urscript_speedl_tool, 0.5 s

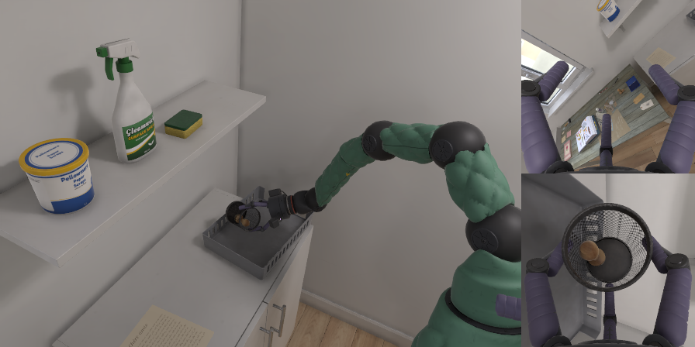R 0 860 954, -92 39 7, -39 -86 -34, 91. L 204 278 168, -81 30 51, 58 28 76, 102. Camera 987, 3 58 81, 100 -6 0

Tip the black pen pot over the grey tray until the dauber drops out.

speedl(in_tool([-0.048, -0.057, 0.002, -0.10, -0.15, -0.68]), a=5) # right
rq_move(80) # right
speedl(in_tool([0.000, 0.000, 0.000, 0.00, 0.00, 0.00]), a=5) # left
rq_move(0) # left
